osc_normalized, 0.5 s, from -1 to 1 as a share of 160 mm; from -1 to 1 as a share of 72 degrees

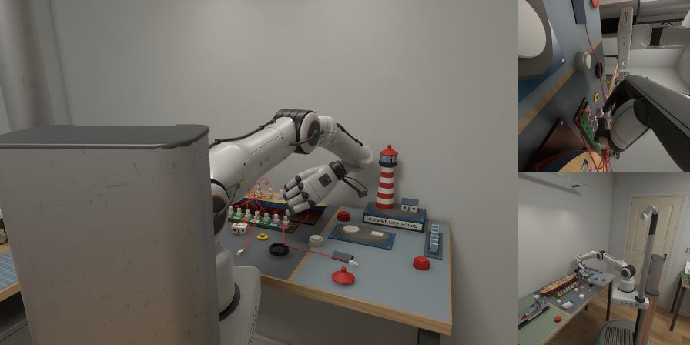R 624 -155 61, 25 73 -63, -93 37 5, 5, tips 24 47 155, 25 87 157, 9 62 105, -14 57 94, -30 56 85. Base. Camera -491 -192 534, 95 11 -29, 11 -99 -2

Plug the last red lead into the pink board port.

[0.044, 0.094, -0.086, -0.057, 0.006, 0.020, 0.92, 0.000, 0.000, 0.000, 0.000, 0.000, 0.000, 0.000, 0.000, 0.000, 0.000, 0.000, 0.000, 0.000, 0.000, 0.000, 0.000, 0.000, 0.000]
